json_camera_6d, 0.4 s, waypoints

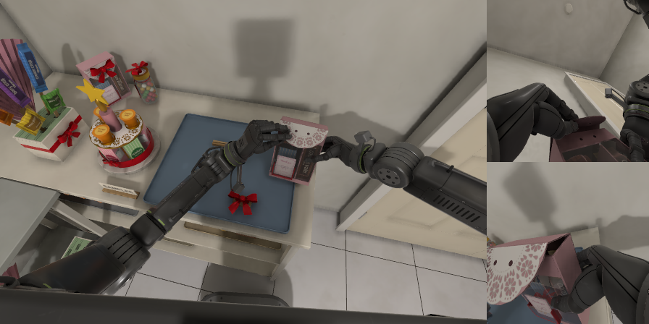R 171 -24 609, -85 21 48, 28 -59 76, 42, tips 12 11 104, 18 65 105, 4 66 105, -10 66 102, -22 61 91. L 98 -62 539, 97 -21 9, 3 50 87, 0, tips 12 -31 105, 19 -40 105, 6 -43 104, -8 -36 48, -18 -34 44. Base. Head 3 56. Camera 630, 0 -56 -83
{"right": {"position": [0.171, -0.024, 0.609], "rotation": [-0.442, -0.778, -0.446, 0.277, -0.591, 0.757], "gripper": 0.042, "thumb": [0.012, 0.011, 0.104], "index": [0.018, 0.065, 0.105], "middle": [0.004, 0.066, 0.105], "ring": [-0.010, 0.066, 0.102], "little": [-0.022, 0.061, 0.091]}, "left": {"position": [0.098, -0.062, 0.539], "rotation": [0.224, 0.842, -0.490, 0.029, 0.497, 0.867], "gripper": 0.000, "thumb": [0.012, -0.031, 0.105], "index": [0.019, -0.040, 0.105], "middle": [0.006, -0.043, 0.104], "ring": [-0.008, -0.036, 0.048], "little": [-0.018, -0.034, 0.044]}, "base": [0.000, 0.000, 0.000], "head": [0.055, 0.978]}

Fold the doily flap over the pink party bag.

{"right": {"position": [0.171, -0.024, 0.608], "rotation": [-0.440, -0.779, -0.446, 0.277, -0.591, 0.758], "gripper": 0.027, "thumb": [0.015, 0.042, 0.096], "index": [0.017, 0.047, 0.101], "middle": [0.004, 0.055, 0.102], "ring": [-0.010, 0.062, 0.101], "little": [-0.021, 0.060, 0.091]}, "left": {"position": [0.091, -0.080, 0.525], "rotation": [0.221, 0.790, -0.572, -0.002, 0.587, 0.810], "gripper": 0.000, "thumb": [0.012, -0.030, 0.105], "index": [0.020, -0.040, 0.104], "middle": [0.006, -0.044, 0.104], "ring": [-0.009, -0.035, 0.048], "little": [-0.018, -0.034, 0.043]}, "base": [0.000, 0.000, 0.000], "head": [0.055, 0.978]}
